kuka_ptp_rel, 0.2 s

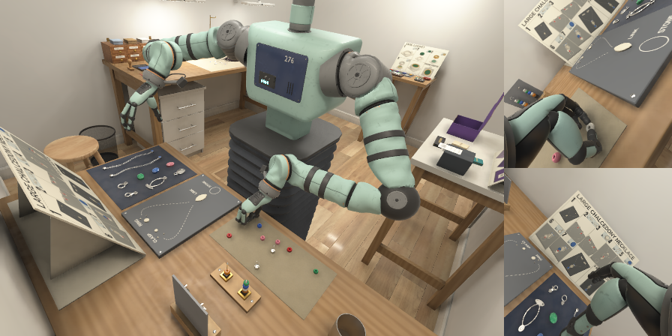R joints 43 66 -37 136 80 -107 103, 413 -217 219, 0 0 -100, 100 0 0, 81, tips 13 -10 103, 18 89 104, 3 90 105. L joints 26 48 -74 129 24 -92 107, 299 131 -2, 0 0 -100, -99 15 0, 4, tips 15 -26 90, 16 -49 91, 6 -36 61. Torso joints 302. Base. Camera 727 472 582, -63 -52 -57, -69 72 10

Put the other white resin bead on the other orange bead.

L: PTP_REL {A1 0.08, A2 0.46, A3 1.54, A4 2.66, A5 2.60, A6 -2.85, A7 -0.04}
L: GRIP(0.0)
L: SET_thumb({thumb_x 0.0, thumb_y -1.8, thumb_z 0.4})
L: SET_index({index_x 0.2, index_y 1.3, index_z 0.4})
L: SET_middle({middle_x 0.0, middle_y -0.1, middle_z -1.6})
